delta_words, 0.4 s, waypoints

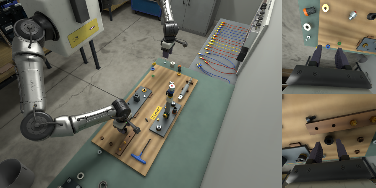R -102 810 439, -1 100 0, -52 0 -85, 41. L 164 681 904, 0 100 0, -52 0 -85, 40. Base. Camera 865, -1 77 64, 100 1 0

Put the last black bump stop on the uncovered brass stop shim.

R down 30 L right 0 B500500500
